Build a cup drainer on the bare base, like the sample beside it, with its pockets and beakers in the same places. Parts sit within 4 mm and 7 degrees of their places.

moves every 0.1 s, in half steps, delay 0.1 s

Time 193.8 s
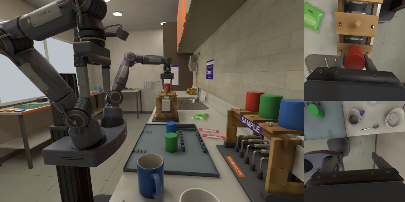C510 R460513358500600500487500401110e386468379 L532531567499600500401499514065e457469547

hold
hold
hold
L497470499
L497438499
L499408498
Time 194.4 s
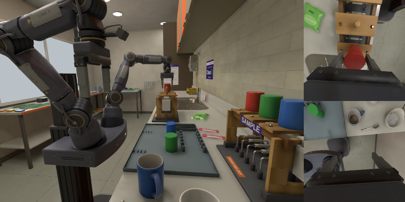C510 R460513359500600500487500401110e386468379 L532525567499600500401499514070e457468547

L496402491500500500506
L494434455
L491474416
L490506390
L489516387
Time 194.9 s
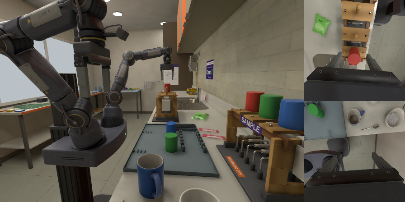C510 R460513358500600500487500401110e386468379 L531512552499600500401499514076e455466543

L489520387
L490520388
L490518388
L492520388
L490522388e515502494
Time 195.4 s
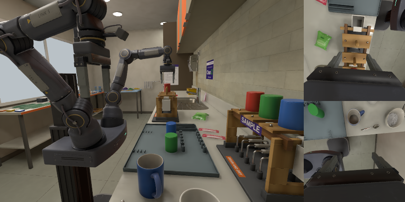C510 R460513358500600500487500401110e386468379 L528518523499600500401499514076e453464539

L490524390
L489526393
L491530392
L490534390
L491536392
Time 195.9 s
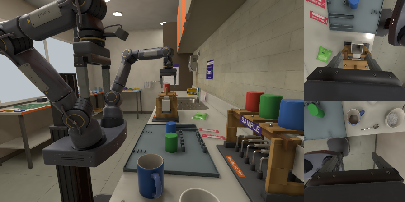C510 R460513358500600500487500401110e386468379 L526525497499600500401499514076e458465537

L490536395
L490538395
L490538395
L490536395
L491536397
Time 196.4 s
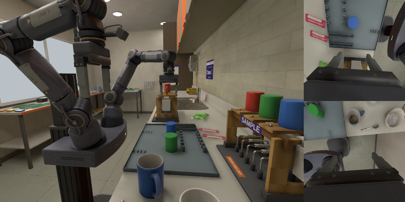C510 R460513358500600500487500401110e386468379 L524535469499600501401499514076e470467527

L491536397
L490536395
L490536395
L491538397
L490538395
